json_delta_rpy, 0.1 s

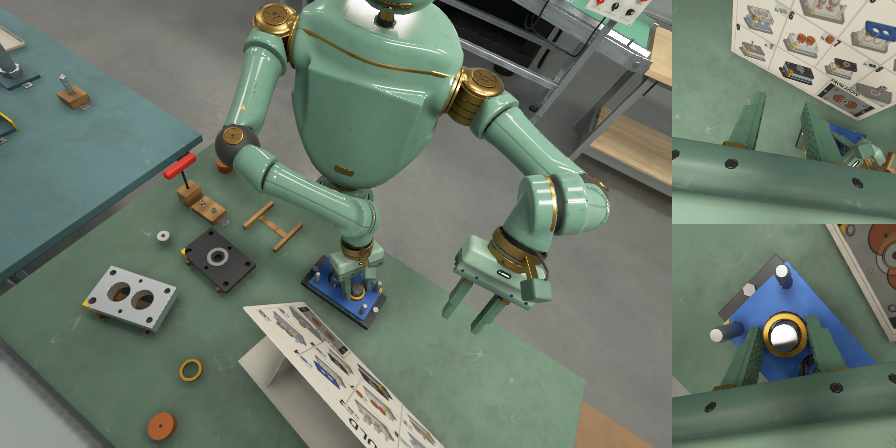R 483 138 57, 28 27 -92, 70 -72 0, 43. L 582 288 311, 46 -8 -89, -17 -99 0, 37. Base. Camera 823 84 798, -56 -5 -83, -31 94 14

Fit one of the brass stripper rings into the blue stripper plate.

{"right": {"position": {"x": 0.7, "y": 0.3, "z": -0.9}, "grip": 0.53}}
